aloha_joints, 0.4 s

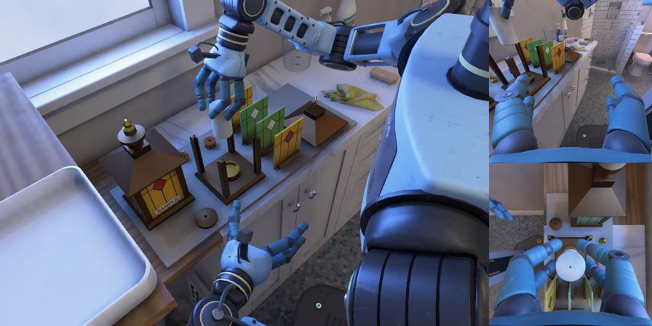R joints 47 38 -32 118 73 -100 83, 459 -112 251, 19 41 -89, 90 -43 0, 18, tips 19 -19 129, 19 14 128, -19 28 131, -19 -28 131. L joints -27 4 5 131 -97 95 -166, 274 55 151, -1 -97 -24, -100 1 0, 112, tips 19 66 131, 19 -66 131, -19 -66 131, -19 66 131. Torso joints 792. Base. Camera 152 367 700, 30 -59 -74, -92 -40 -6
[-0.464, 0.074, 0.094, 2.289, -1.685, 1.660, -2.898, 1.00, 0.019, 0.066, 0.131, 0.019, -0.066, 0.131, -0.019, -0.066, 0.131, -0.019, 0.066, 0.131, 0.819, 0.662, -0.561, 2.056, 1.273, -1.750, 1.442, 0.16, 0.019, -0.019, 0.129, 0.019, 0.014, 0.128, -0.019, 0.028, 0.131, -0.019, -0.028, 0.131, 0.792, 0.000, 0.000, 0.000]

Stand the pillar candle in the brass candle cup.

[-0.464, 0.074, 0.094, 2.289, -1.685, 1.660, -2.898, 1.00, 0.019, 0.066, 0.131, 0.019, -0.066, 0.131, -0.019, -0.066, 0.131, -0.019, 0.066, 0.131, 0.699, 0.699, -0.595, 2.077, 1.187, -1.645, 1.400, 0.15, 0.019, -0.019, 0.129, 0.019, 0.014, 0.128, -0.019, 0.013, 0.127, -0.019, -0.013, 0.127, 0.792, 0.000, 0.000, 0.000]
